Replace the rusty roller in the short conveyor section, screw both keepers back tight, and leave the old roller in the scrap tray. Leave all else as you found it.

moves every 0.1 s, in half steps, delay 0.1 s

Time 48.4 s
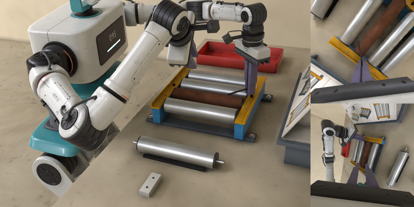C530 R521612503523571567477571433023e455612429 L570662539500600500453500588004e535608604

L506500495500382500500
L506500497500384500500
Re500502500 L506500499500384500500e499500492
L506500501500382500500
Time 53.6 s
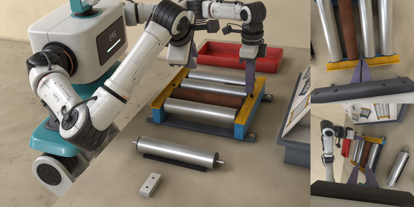C530 R521612503523571567477571433023e455612429 L570661540501600500542500591004e535608605

hold
hold
L500502498500474502500
L498500496500446502500
L499500494500418500500e499500494
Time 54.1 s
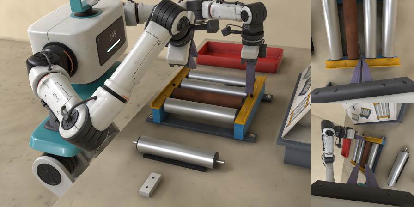C530 R521612503523571567477571433023e455612429 L570661540500600500529500596004e535608605

L499500494500396498500
L501500494500386500500
L503500494500384500500e499500490
L503500494500384500500
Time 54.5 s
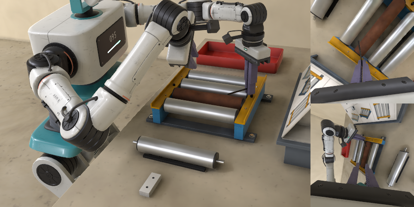C530 R521612503523571567477571433023e456613429 L570661539500600500453500588004e535609604

L506500495500384500500
L506500497500384500500e499500492
L506500499500384500500
L506500501500386500500
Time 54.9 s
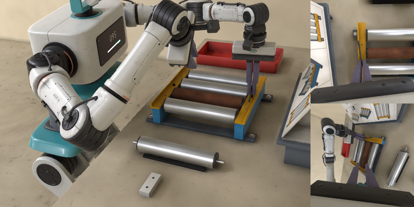C530 R521612503523571567477571433023e456612429 L571661538500600500402500521004e535609602

L506500501500386500500e499500494
L506500503500384500500
L505500506500384500500
L505500506500384500500e502502502
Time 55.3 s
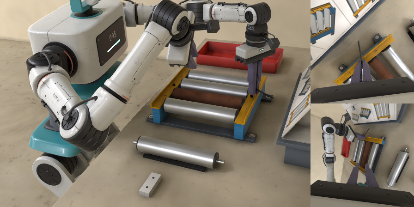C530 R521612503523571567477571433023e455612429 L573661538500600500421500439004e534609601

L503500508500384500500
L501500508500384500500
L499500508500384502500e501502506
L499500508500384502500
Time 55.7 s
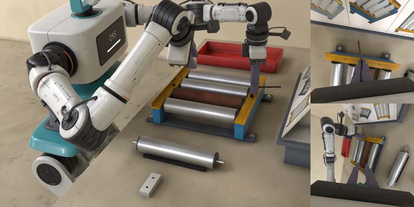C530 R521612503523571567477571433023e455612429 L574661539501600500497500400004e535610602

L497500506500384500500
L495500507500384500500
L494500505500386500500e501504506
L492500505500386500500
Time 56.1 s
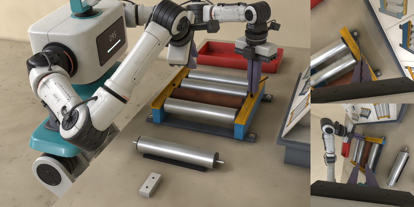C530 R521612503523571567477571433023e456612429 L573661541500600500575500433004e535612603

L492500503500388500500
L494500501500406500500
L496500500500432500500
L498500500500464500500
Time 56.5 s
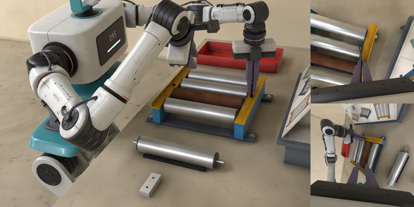C530 R521612503523571567477571433023e455612429 L571661541500600500600500502004e535613604

L500500500500488500500
L500500500
hold
hold
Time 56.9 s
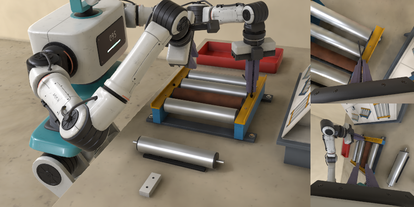C530 R521612503523571567477571433023e455612429 L571661541500600500599500513004e535614604

L500498500
L500494500
L500490500
L500486500
L500486500
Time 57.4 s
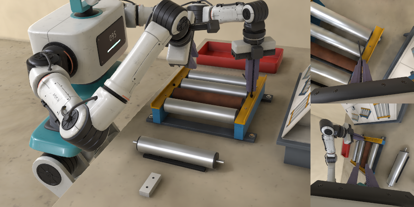C530 R521612503523571567477571433023e455612429 L571660541500600500599500513004e535613604

L500486500
L500478500500504500500e502480498
L498468500500512500500e500472500
L496464502500534500500e500462504
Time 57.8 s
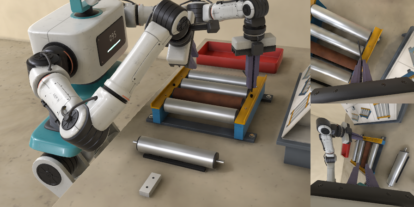C530 R521612503523571567477571433023e456612429 L571657541500600500599500511004e535611603

L490466503500556500500e499458512
L481476508500578500500e499462524
L471486515500596502500e498470534
L464492518500604502500e500482534
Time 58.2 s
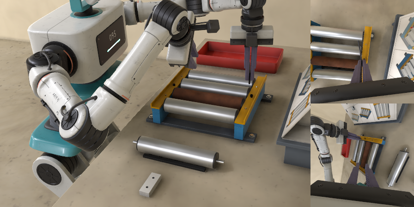C530 R521612503523571567477571433023e455612429 L570650542501600500598499480004e535603606

L462496518500604502500e498484536
L460498518500604502500e498486534
L460498518500604502500e497494532
L460498520500604502500e497504532
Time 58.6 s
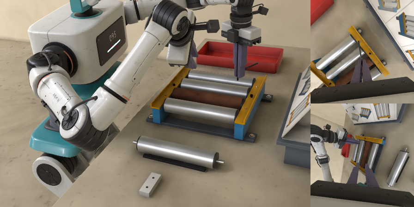C530 R521612503523571567477571433023e456612429 L561649546500600500547500412004e534599615

L460498520502604500500e497494526
L460498518502604500500e493484531
L460498518500604502500e495492527
L460498518500604502500e497504525
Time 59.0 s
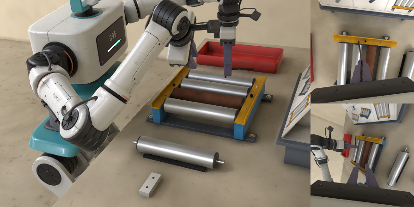C530 R521612503523571567477571433023e455612429 L553648550501600500480500402004e533597622

L460498518502604502500e497508525
L460498518502604500500e494494523
L460498518500604500500e491484527
L460498518500604502500
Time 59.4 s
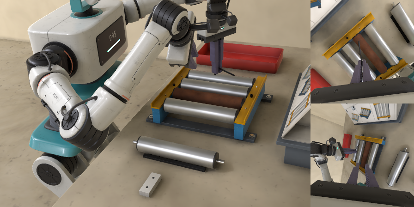C530 R521612503523571567477571433023e455612429 L544648554500600500416500445004e532597627

L460498520500604502500
L462498520500606500500
L462496518500604500500e494500519
L460498518502604500500e492486517
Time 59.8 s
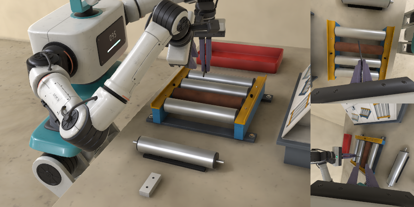C530 R521612503523571567477571433023e455612429 L536647559500600500402500521004e531598633

L460498518502604500500e492488519
L460498518500604502500e494500517
L460498518500604502500e496508517
L460498518500604502500e496506515
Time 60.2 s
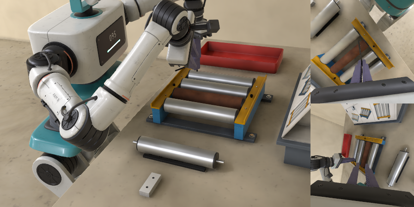C530 R521612503523571567477571433023e455612429 L527647563501600500446501584004e530597637

L460498518500604500500e492492517
L460498518500604500500e492492517
L460498518500604502500
L462498520502604502500
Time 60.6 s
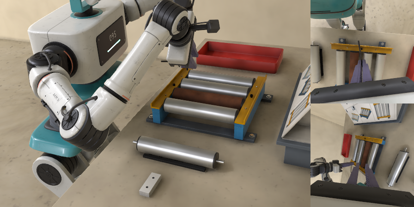C530 R521612503523571567477571433023e455612429 L518646567501600499522500598004e528596640

L464500518502604500500e497500508
L469506513500600500500e493492513
L477514511500592502500e497506510
L487516507500572502500e500516504
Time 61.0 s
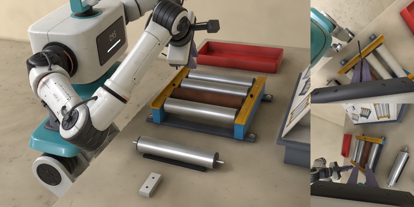C530 R521612503523571567477571433023e455612429 L510646571501600500585499553004e527597642

L494514503500548500500
L498508500500524500500
L500504500500508500500
hold
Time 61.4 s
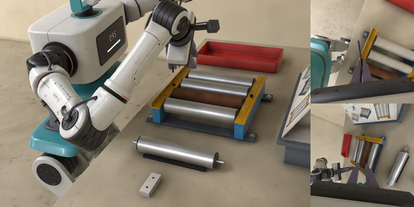C530 R521612503523571567477571433023e455612429 L507650572500600500600500508004e528600643

hold
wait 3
L500504500
L500510500
L500522500
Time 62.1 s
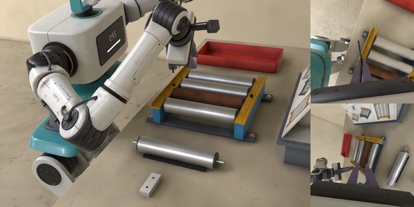C530 R521612503523571567477571433023e455612429 L508650572500600500600500507004e528600643

L500532500
L500536500
L500536498
L500530498
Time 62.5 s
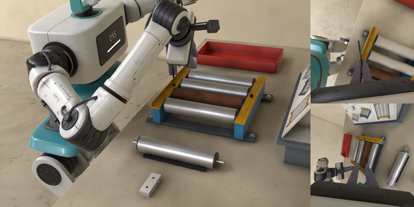C530 R521612503523571567477571433023e455612429 L507656572500600500600500507004e528603643

L500522500
L500514500
L500510500
L500506500
